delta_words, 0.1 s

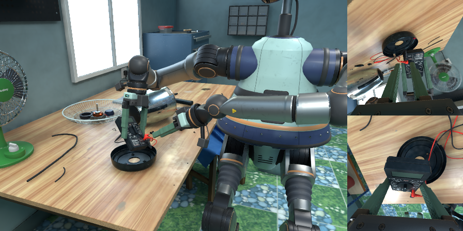R -136 363 811, -10 97 -22, 62 24 75, 69. L -45 351 779, -72 55 42, -63 -27 -73, 24. Camera 489, 0 34 94, 100 0 0

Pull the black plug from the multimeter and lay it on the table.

R right 6 up 3 near 2 tipaway 1 ccw 1 close 14 L left 2 away 2 cw 1 tipleft 1
